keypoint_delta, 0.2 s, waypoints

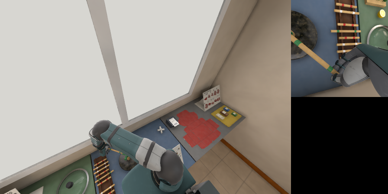R -357 996 358, 12 79 60, -25 61 -75, 7, tips 16 35 124, 24 58 125, 7 57 125. Base. Camera 1166, 0 67 74, 100 0 0

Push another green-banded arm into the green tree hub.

R513502501503505494506496505t502511497i499494498m500495498 B500500500
